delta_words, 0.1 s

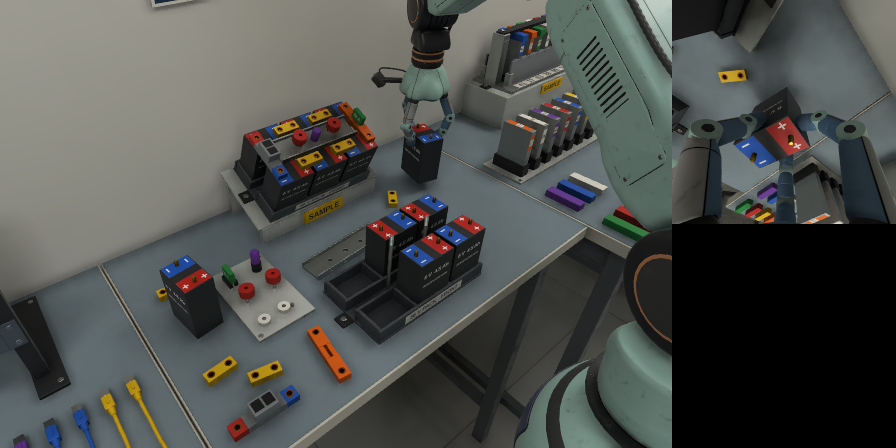R 169 471 899, 0 100 1, 60 -1 80, 42, tips 0 -31 145, 21 11 143, -26 18 145. Base. Camera 584, -1 62 79, 100 1 0

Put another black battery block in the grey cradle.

R left 12 up 25 near 27 tipnear 1 ccw 8 close 14t500535481i466482474m538470469 B500500500
